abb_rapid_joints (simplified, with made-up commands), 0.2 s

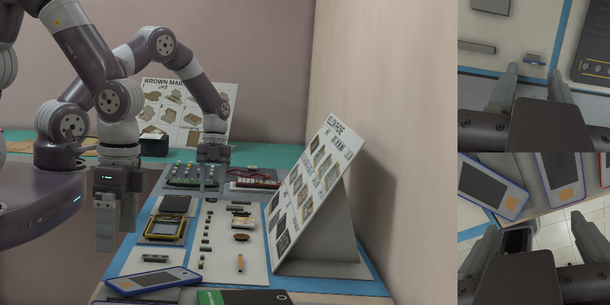R joints 7 13 -2 130 0 39 -7, 354 -224 123, 0 0 -100, 0 -100 0, 94. L joints 49 42 8 87 16 55 -141, 371 473 34, 5 -30 -95, -99 -16 0, 42. Torso joints 662. Base. Camera 694 -1142 455, -17 97 -19, 98 18 5
T_ROB_R: MoveAbsJ [7.0,12.6,-1.8,130.3,0.0,38.9,-7.0], v10, fine, tool0;
T_ROB_R: g_MoveTo 94.0;
T_ROB_L: MoveAbsJ [49.4,42.5,7.5,87.5,16.4,54.9,-140.9], v10, fine, tool0;
T_ROB_L: g_MoveTo 41.8;
Set_torso [661.9];
Set_base [0.0,0.0,0.0];

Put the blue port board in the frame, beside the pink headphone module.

T_ROB_R: MoveAbsJ [7.0,12.7,-1.8,130.3,0.0,38.9,-7.0], v10, fine, tool0;
T_ROB_L: MoveAbsJ [49.6,43.7,8.0,86.9,17.1,54.2,-141.8], v30, fine, tool0;
T_ROB_L: g_MoveTo 15.8;
Set_base [0.0,-0.1,0.0];
